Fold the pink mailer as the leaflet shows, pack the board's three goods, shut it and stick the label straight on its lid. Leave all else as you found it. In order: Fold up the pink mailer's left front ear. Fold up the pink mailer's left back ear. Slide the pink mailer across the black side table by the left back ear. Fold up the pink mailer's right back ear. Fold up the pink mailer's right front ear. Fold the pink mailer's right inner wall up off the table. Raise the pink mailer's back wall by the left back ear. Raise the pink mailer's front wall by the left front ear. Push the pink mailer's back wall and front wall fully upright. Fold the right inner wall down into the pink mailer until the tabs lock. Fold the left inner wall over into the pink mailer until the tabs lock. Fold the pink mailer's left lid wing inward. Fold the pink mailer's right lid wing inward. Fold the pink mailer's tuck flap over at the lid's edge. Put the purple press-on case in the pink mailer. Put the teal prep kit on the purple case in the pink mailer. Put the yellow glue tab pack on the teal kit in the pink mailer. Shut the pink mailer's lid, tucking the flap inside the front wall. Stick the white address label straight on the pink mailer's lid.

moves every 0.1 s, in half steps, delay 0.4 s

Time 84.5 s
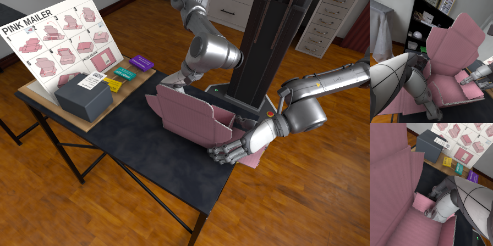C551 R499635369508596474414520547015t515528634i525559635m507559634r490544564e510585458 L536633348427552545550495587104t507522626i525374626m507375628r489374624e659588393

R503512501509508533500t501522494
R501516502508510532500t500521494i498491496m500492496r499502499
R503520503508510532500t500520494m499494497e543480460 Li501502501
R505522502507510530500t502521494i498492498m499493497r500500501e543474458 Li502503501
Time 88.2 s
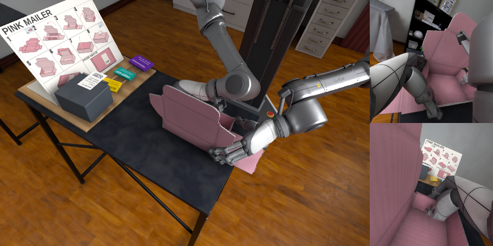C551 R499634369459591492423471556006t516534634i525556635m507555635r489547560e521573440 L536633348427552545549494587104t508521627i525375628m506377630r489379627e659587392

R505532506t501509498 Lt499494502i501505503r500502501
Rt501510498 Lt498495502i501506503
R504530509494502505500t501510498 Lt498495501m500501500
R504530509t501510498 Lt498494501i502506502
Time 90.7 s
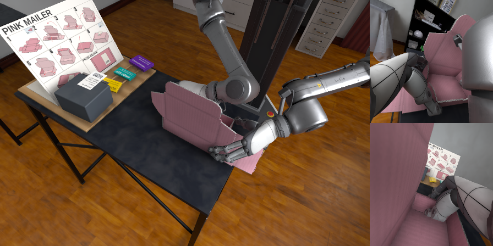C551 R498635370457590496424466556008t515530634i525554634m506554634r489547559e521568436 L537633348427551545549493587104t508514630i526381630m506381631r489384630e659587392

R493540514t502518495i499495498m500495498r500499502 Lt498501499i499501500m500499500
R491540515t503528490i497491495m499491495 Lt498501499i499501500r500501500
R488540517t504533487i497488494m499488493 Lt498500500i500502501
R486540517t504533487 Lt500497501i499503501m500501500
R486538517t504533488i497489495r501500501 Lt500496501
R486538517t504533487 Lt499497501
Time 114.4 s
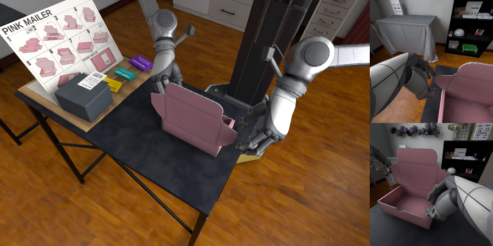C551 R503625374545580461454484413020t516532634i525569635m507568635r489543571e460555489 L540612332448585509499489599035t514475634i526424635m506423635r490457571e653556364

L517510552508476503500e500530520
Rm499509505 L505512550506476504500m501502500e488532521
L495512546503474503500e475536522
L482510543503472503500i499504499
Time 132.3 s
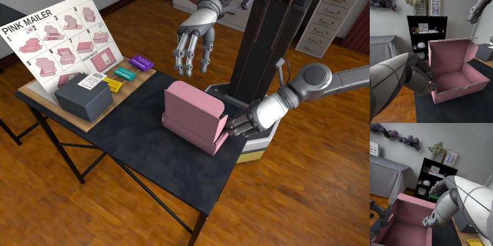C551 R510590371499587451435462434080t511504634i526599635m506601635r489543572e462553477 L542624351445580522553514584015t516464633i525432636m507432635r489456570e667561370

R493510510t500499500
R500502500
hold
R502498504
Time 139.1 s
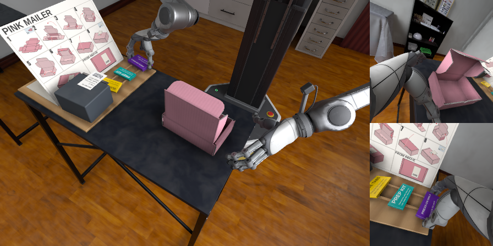C551 R465635433486598485422498563079t511505634i526600636m507600636r489543567e463564503 L545624342429553546552495585104t506539615i525357612m506357612r489357608e669566374

R501476502t500512500r500501497
R505462496500498500500t500512500
R511452486498494501500t500512500r500501498
R530456464498488501500t500512500
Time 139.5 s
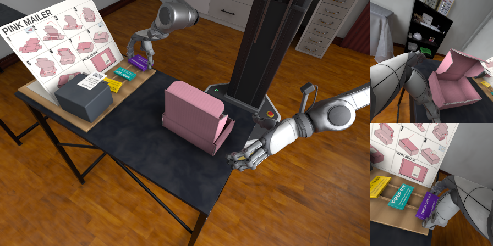C551 R465635433486598485422498563079t511504634i526600636m507599635r489544564e463564503 L545624342429553546552495585104t506539615i525357612m506357612r489357608e669566374

R552466436496476502500t500512500r500502499e507498444 L501498502
R570476413495468502500t500512500e517502422
R577478403493466503500t500512500e521504416
R578478401492466502500t500512500i499496500e524504414
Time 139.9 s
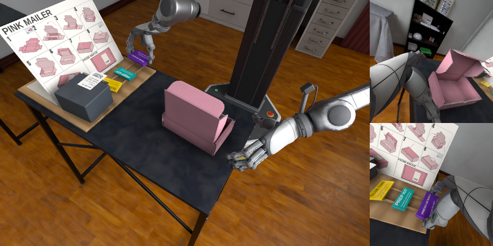C551 R468627430486598483420499560079t511504634i526600636m507599636r489545561e462563501 L545624342429553546552495585104t506539615i525357612m506357612r489357608e669566374

R577478403492464502500t500512500e526498418
R577478403492464502500t500512500e529494419
R577480403492464502500t500512500e531492420
R577482403492468502500t500512500e538492419
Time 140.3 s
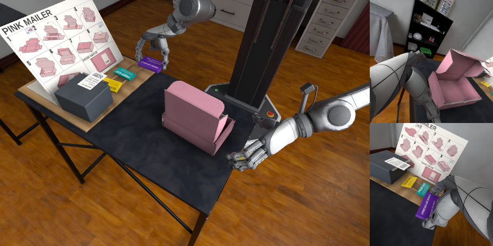C551 R483622410489597477408499540079t511504634i526600636m507599636r489547560e466563485 L545624342429553547552495585104t506539615i525357612m506357612r489357608e669566374

R579486404495474502500t500512500e548494417
R580494406496482502500t499512500e559498413
R580502406t499512500e575504413
R571512406497498499500t499512500e581504417
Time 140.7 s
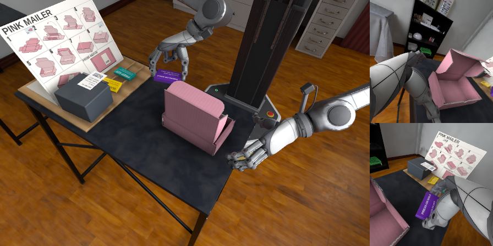C551 R499618390494595470401499516079t511504634i525600636m507599636r489547560e473562468 L545624342429553546552495585104t506539615i525357612m506357612r489357608e669566374

R551526409t499512500e578500429
R527540424t499512500e566502448
R507554453t499512500e548508471
R499560478t499512500
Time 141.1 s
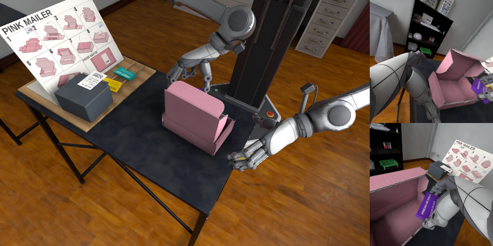C551 R515619370495595469400498508079t511504634i525600636m507599636r489547560e487562450 L545624342429553546552495585104t506539615i525357612m506357612r489357608e669566374

R496560495t499512500
R497550503t499512500
R496536506t499512500
R500520504t499512500i500496500
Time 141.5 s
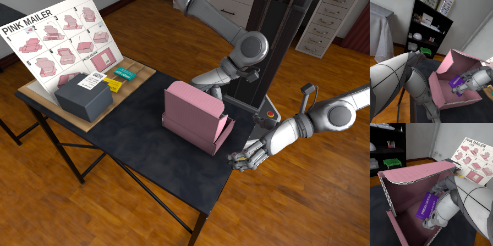C551 R518629358495595469400498508079t511504634i525600636m507599636r489547560e498563443 L545624342429553547552495585104t506539615i525357612m506357612r489357608e669566374

Rt499512500
R499500503t499512500
Rt499512500
Rt499512500
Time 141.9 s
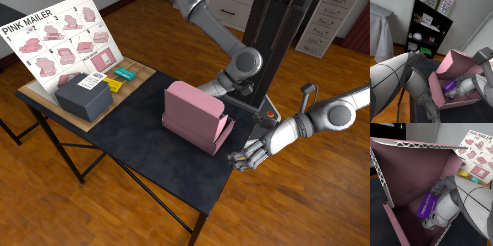C551 R518637358496595468400498509079t511504634i525600636m507599636r489547560e501567444 L545624342429553546552495585104t506539615i525357612m506357612r489357608e669566374

Rt499512500
Rt499512500
Rt499512500
R497496503t499512500
Rt499512500
R499498503t499512500
Rt499512500
Rt499510500m500494499
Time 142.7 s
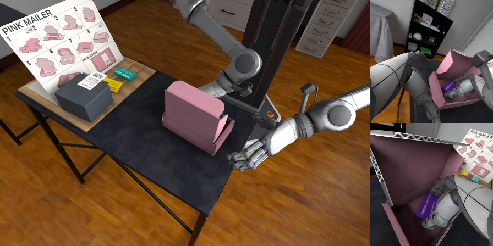C551 R518637358496595468400498508079t511504634i526600636m507599636r489547560e501567444 L545624342429553547552495585104t506539615i525357612m506357612r489357608e669566374

R499496503t500504500i500499500m500498500
Rt500499500i500501500m500501500
R499494503
R499490503i500501500m500501500
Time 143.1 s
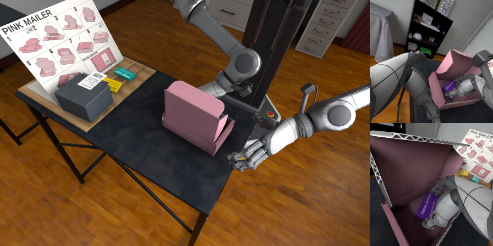C551 R518637358496595468400498509079t511504634i526600636m507599636r489547560e501567444 L545624342429553547552495585104t506539615i525357612m506357612r489357608e669566374

R499476503t500499500i500501500m500501500e491488495
R500462504t500498500i500503500m500503500e486482493
R501448513t499493500i500506500m500506500r500499503e478482499
R502442528t499494500m500505500r500498506e470484507
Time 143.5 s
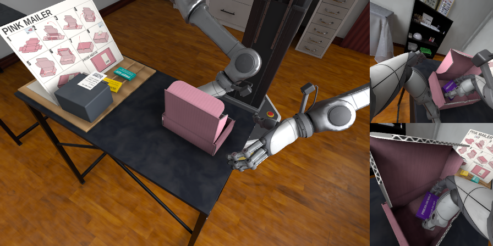C551 R518637358496595468400498508083t511502634i526601636m507601635r489547560e500567444 L545624342429553547552495585104t506539615i525357612m506357612r489357608e669566374

R490438551i500502500r500497507
R474438573r500498507
R448454594e421492567
R427474606r500500503e413492584
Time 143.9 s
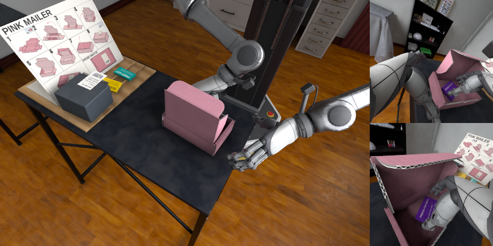C551 R518629359496595468400498508093t510497634i526606636m507605636r489546562e496564444 L545624342429553547552495585104t506539615i525357612m506357612r489357608e669566374

R410492605502508499500e418492590
R399502597505516498500e431492589
R390510586508524498500e443488581
R384514577508528498500e453486574
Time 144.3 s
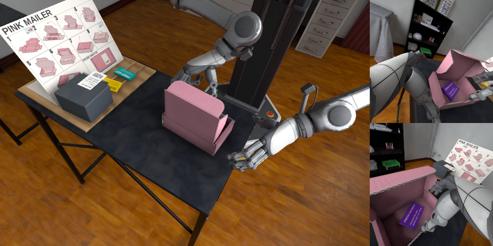C551 R511618375496594467400498508096t510495634i526607636m507607636r489543570e480562457 L545624342429553547552495585104t506539615i525357612m506357612r489357608e668565374

R382516574508532498500e459486569
R381516572508532498500e465484567
R381516572510532498500e468482561
R385516570510530498500e473482556
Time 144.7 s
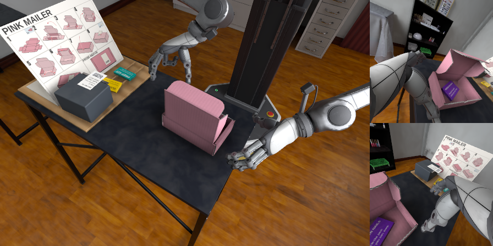C551 R490619393493595471402499520096t510495634i526607636m507607636r489543571e467560475 L545624342429553546552495585104t506539615i525357612m506357612r489357608e669566374

R405514561506526499500e479484545
R427508547504520500500
R459502525
R485500511503504501500
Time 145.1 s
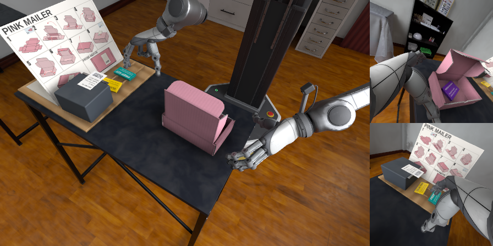C551 R466622408490597479409500541096t510495634i526607636m507607636r489543571e460556489 L545624342429553547552495585104t506539615i525357612m506357612r489357608e668566374

hold
hold
hold
hold
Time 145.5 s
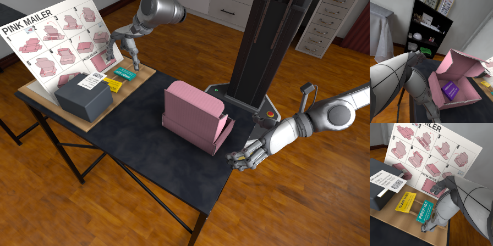C551 R453624416488598483414499551096t510495634i526607636m507607636r489543571e458554494 L545624342429553546552495585104t506539615i525357612m506357612r489357608e669566374

R502498499
hold
hold
R503498501
hold
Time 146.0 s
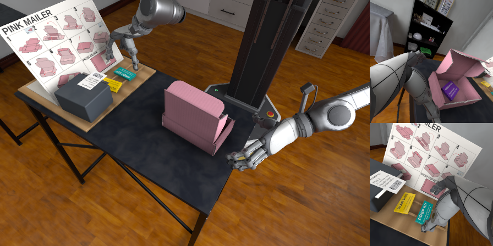C551 R453624416488598483414498552096t510495634i526607636m507607636r489543571e458554493 L545624342429553546552495585104t506539615i525357612m506357612r489357608e669566374

hold
R501516502
R501532502
R502542504
R503540501
R503534501e509512491
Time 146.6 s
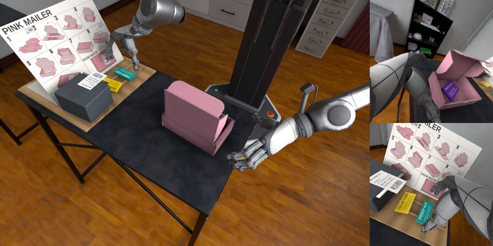C551 R453624416488598483414498552096t510495634i526607636m507607636r489543571e459555493 L545624342429553546552495585104t506539615i525357612m506357612r489357608e669565374

R501526502
R501512502
hold
hold
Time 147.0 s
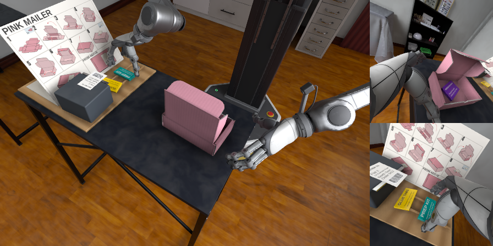C551 R453633416488598484414498552096t510495634i526607636m507607636r489543571e461559492 L545624342429553546552495585104t506539615i525357612m506357612r489357608e669566374

hold
Rt501503500i500497500m500497500
Rt501507500i500493500m500493500
Rt502509500i500491500m500491500
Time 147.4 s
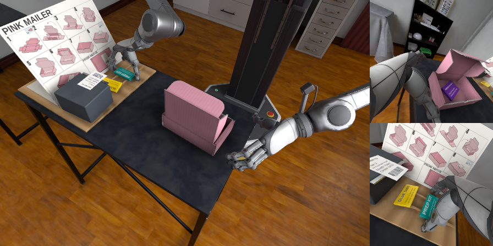C551 R453636416488598483414498552095t510495634i526606636m507607636r489543571e461559492 L545624342429553546552495585104t506539615i525357612m506357612r489357608e669566374

Rt502510500i500490500m500490500
Rt502510500i500490500m500490500
Rt500502500i499500500m500499500
Rt500506500i499499500m500499499r500500499
Rt500512500i499497500m500497499r500500497
Rt500513500i500494500m500495499
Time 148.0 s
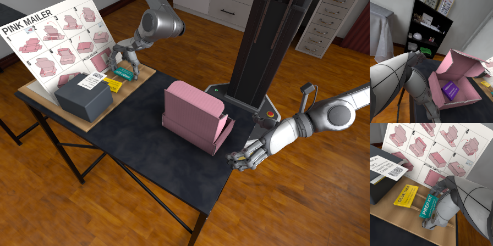C551 R453636416488598483414498552074t511506634i526595636m507596636r489543571e461559492 L545624342429553546552495585104t506539615i525357612m506357612r489357608e669566374

Rt500514500i500492500m500492500r500500497
Rt500513500r500500497
Rt500513500r500500497
Rt500514499r500500497
